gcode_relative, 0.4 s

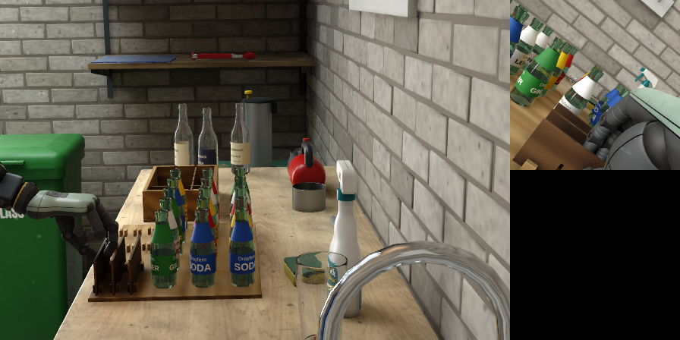R 45 -441 972, 13 -40 -90, 29 -86 43, 13, tips 19 40 149, 30 72 150, 9 72 150, -13 48 79. Base. Camera -1303 -1178 1466, 93 29 -22, 29 -96 -1

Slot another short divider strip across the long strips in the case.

G91 G1 X0.0 Y-0.2 Z-0.9 A0.0 B0.0 C0.0 S3.9
M100 (thumb) -0.2 5.1 0.0
M100 (index) 0.0 -4.6 0.0
M100 (middle) 0.0 -5.4 0.0
